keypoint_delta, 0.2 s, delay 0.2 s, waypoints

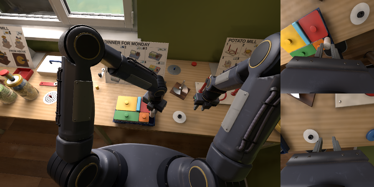R 336 695 348, 0 100 0, 99 0 -10, 32. L 68 668 322, 0 100 -1, 82 0 -57, 26. Base. Head 5 57. Camera 798, 0 84 54, 100 0 0

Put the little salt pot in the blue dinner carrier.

R499500500500500500500499500 L498521500478500514520500484 B500500500 E501500
